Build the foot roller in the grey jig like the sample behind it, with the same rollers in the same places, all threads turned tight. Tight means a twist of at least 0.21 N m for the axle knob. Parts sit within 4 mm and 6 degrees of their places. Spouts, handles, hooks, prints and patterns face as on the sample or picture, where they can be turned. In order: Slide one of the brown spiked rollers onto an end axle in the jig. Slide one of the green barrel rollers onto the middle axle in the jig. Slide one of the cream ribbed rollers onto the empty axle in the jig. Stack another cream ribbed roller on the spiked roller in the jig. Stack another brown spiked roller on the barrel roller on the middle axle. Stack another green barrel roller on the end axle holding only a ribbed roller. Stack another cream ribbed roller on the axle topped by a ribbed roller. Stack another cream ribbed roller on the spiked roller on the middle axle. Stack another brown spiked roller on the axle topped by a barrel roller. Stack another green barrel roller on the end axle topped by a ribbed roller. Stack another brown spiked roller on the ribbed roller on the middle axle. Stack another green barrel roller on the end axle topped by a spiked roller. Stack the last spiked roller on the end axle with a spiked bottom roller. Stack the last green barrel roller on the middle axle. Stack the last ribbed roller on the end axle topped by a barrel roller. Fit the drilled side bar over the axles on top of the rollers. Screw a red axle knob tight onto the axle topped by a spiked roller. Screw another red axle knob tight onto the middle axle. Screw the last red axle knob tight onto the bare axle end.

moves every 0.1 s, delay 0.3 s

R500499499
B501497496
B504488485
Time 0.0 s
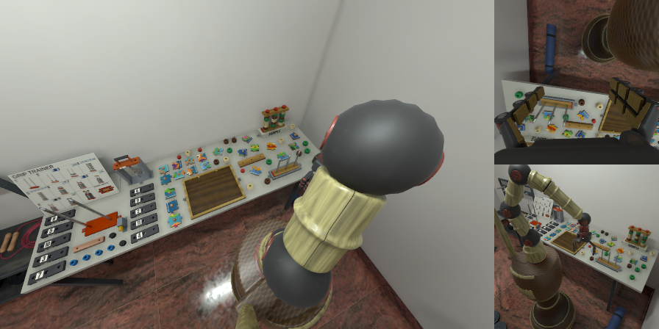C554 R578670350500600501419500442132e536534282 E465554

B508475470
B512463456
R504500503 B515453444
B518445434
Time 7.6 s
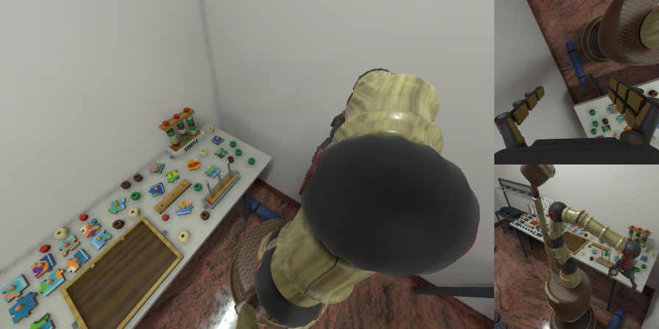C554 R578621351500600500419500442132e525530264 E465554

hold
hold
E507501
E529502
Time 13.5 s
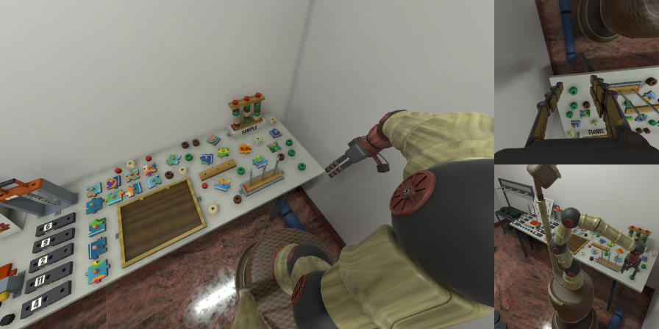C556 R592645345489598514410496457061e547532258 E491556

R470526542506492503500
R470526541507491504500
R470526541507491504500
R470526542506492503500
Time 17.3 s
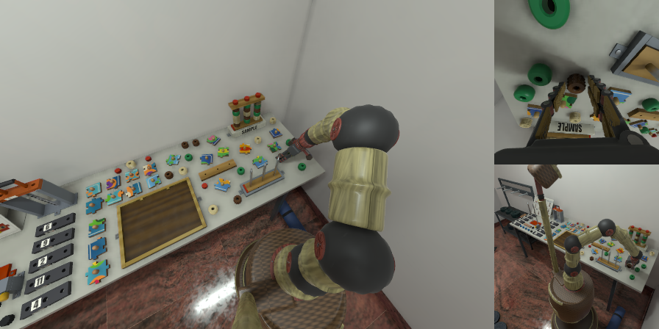C557 R552695399469591528433500426046e557558308 E491556

R498470498
R496454495
R493448491500501500490
R488445487500503500500
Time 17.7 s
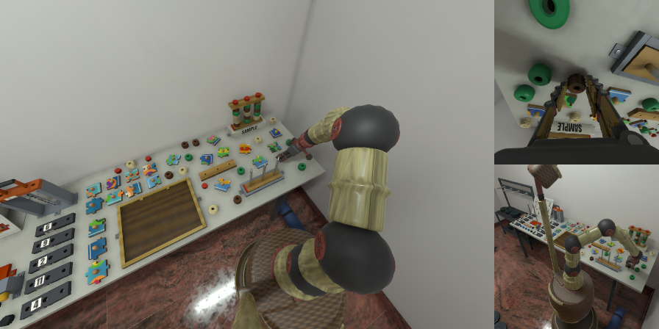C557 R552694398469591528433500426042e556557307 E491556

R484446484499506501500
R481448481499506501500
R481449479499506500500
R478452476500506500500
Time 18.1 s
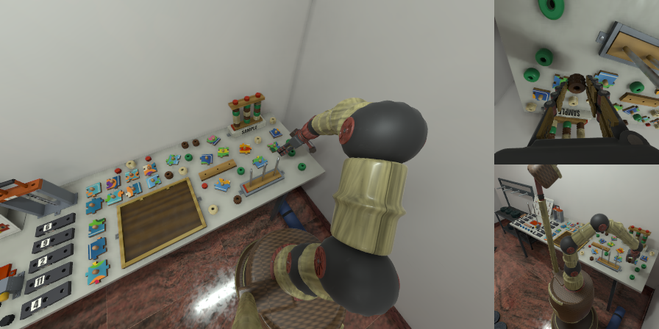C557 R549674395470591530431501427042e553546294 E491556

R475455474500506500500
R471461470499506501500
R469467466499507501500
R466476462499507500500
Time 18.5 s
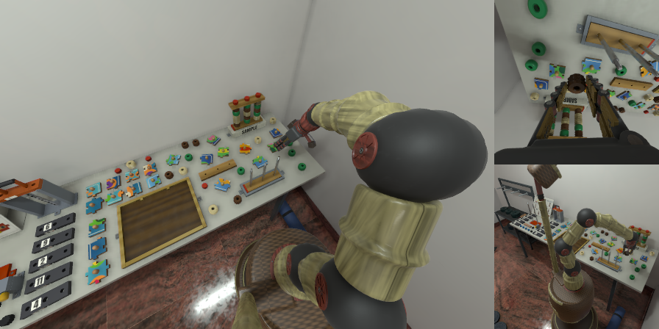C557 R542653387473591532425501434042e547537276 E491556

R463483459500506500500
R462492458499506501500
R462497459499506501500
R464501461499505501500
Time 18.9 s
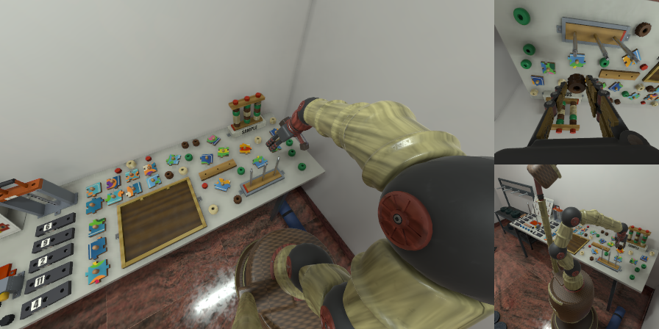C556 R529640374476591535419501442042e544532255 E491556

R467502464499504501500
R476501472500503501500
R484500481500502501500
R492500490499501501500
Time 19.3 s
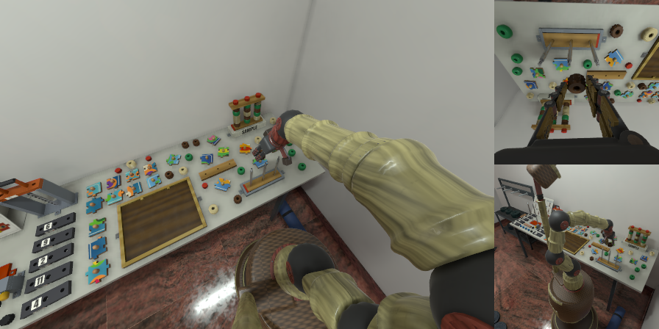C556 R513638358480591537414501449042e547532240 E491556

R496499495
hold
hold
hold
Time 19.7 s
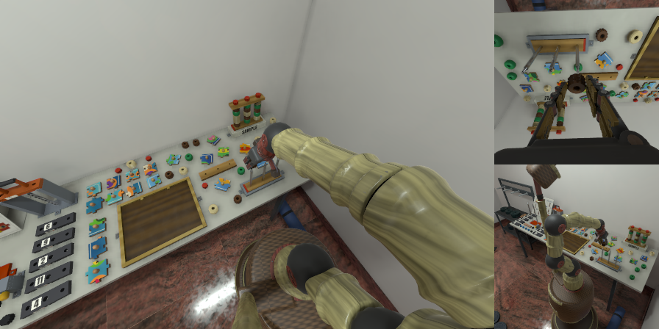C556 R506639349481591538412501453042e551533235 E491556

hold
hold
hold
hold
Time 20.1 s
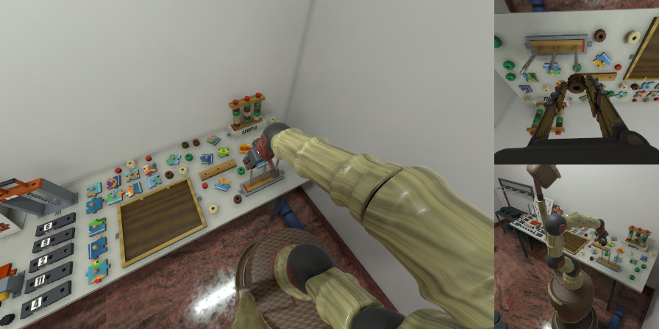C556 R505639349480591537412500453042e551533234 E491556

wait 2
R501506501
R501514502
R500519502
R500518500
R501517499
R502516498
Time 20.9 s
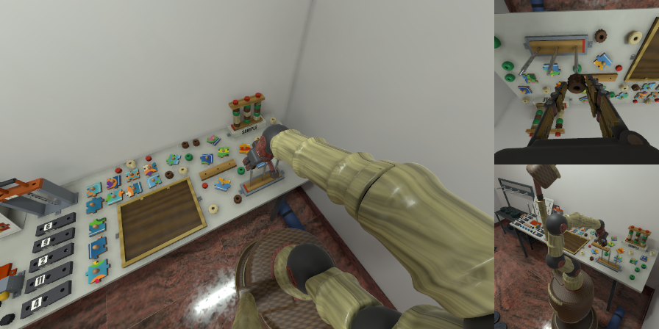C556 R505642349480591537412500453042e550533237 E491556

R502516499
R501518499
R501527499
R501536499
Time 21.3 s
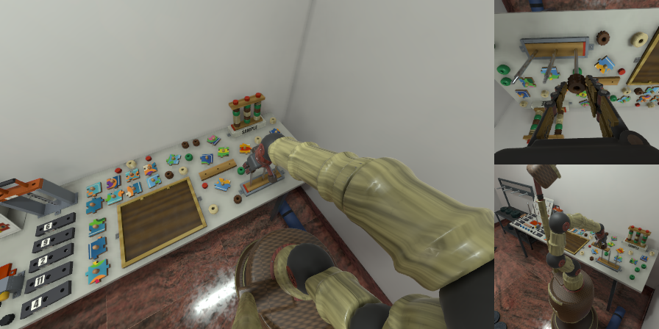C556 R505650350480591537412500453042e549533240 E491556

R501544499
R501546499
R501547498
R501544499
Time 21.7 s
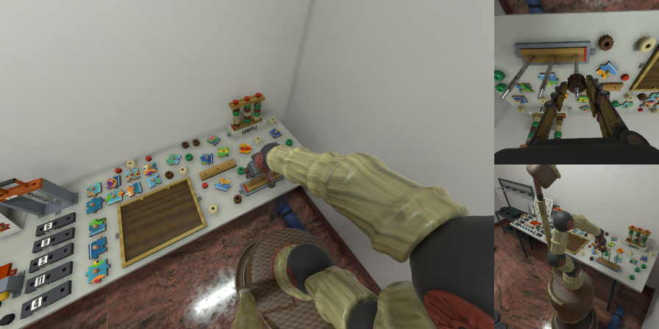C556 R505662350480591537412500453042e546534248 E491556

R501535499
R501525499501500500518
R501514499
R501507499
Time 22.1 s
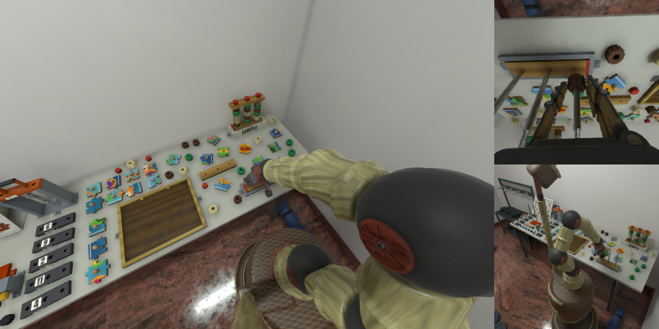C556 R505682349481591537412500453042e541539261 E491556

R501502499
hold
hold
hold
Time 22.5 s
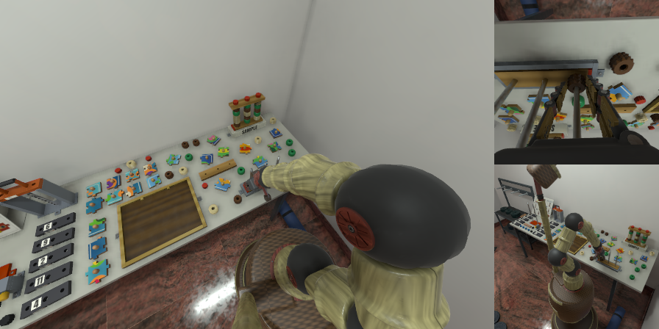C556 R505690350481591538412501453042e540544264 E491556

hold
hold
R501484499
R501469499
